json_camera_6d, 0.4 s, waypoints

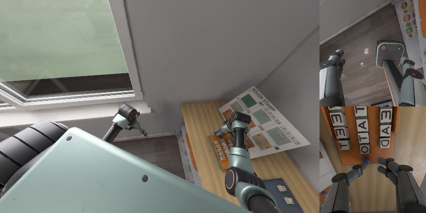R 433 203 766, -1 58 82, -99 9 -7, 23, tips 0 -22 146, 12 18 146, -12 18 146. L -162 167 729, 0 58 81, 92 32 -23, 126, tips 0 75 145, 12 -74 147, -12 -74 147. Base. Camera 804, 0 -58 -81
{"right": {"position": [0.433, 0.203, 0.766], "rotation": [0.113, 0.811, -0.574, -0.994, 0.089, -0.070], "gripper": 0.023, "thumb": [0.000, -0.022, 0.146], "index": [0.012, 0.018, 0.146], "middle": [-0.012, 0.018, 0.146]}, "left": {"position": [-0.162, 0.167, 0.729], "rotation": [0.390, -0.747, 0.538, 0.921, 0.316, -0.229], "gripper": 0.126, "thumb": [0.000, 0.075, 0.145], "index": [0.012, -0.074, 0.147], "middle": [-0.012, -0.074, 0.147]}, "base": [0.000, 0.000, 0.000]}

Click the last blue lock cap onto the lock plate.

{"right": {"position": [0.452, 0.202, 0.769], "rotation": [0.113, 0.811, -0.574, -0.994, 0.088, -0.071], "gripper": 0.021, "thumb": [0.000, -0.020, 0.146], "index": [0.012, 0.018, 0.146], "middle": [-0.012, 0.018, 0.146]}, "left": {"position": [-0.162, 0.168, 0.728], "rotation": [0.390, -0.748, 0.537, 0.921, 0.317, -0.228], "gripper": 0.126, "thumb": [0.000, 0.075, 0.145], "index": [0.012, -0.074, 0.147], "middle": [-0.012, -0.074, 0.147]}, "base": [0.000, 0.000, 0.000]}
